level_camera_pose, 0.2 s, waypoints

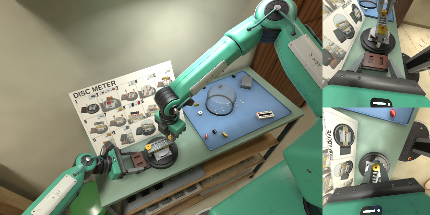R -9 661 404, 0 100 0, 72 0 -69, 20. L -150 734 342, 75 57 34, 41 0 -91, 72. Base. Camera 763, -5 76 64, 100 7 0
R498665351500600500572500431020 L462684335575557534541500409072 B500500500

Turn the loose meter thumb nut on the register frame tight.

R498665351500600500572500431035 L462684335575557534541500409062
